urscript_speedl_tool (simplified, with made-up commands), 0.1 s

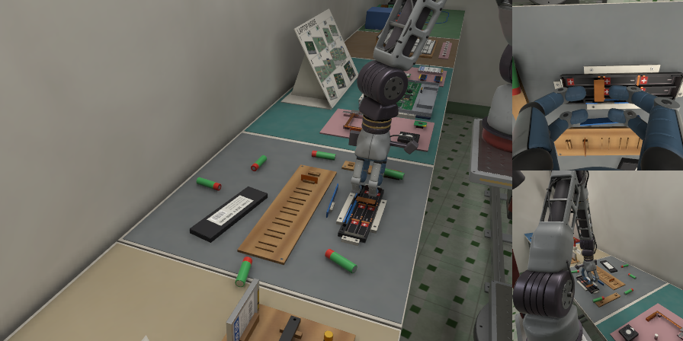R 253 541 881, 0 100 0, -40 0 -92, 29, tips 18 -22 131, 18 22 131, -18 22 131, -18 -22 131. Base. Camera 583, 0 49 87, 100 0 0

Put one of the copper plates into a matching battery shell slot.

speedl(in_tool([-0.004, 0.001, 0.006, 0.00, 0.00, 0.04]), a=5)
rq_move(197)
set_thumb([0.000, 0.000, 0.000])
set_index([0.000, 0.000, 0.000])
set_middle([0.000, 0.000, 0.000])
set_ring([0.000, 0.000, 0.000])
set_base([0.000, 0.000, 0.00])
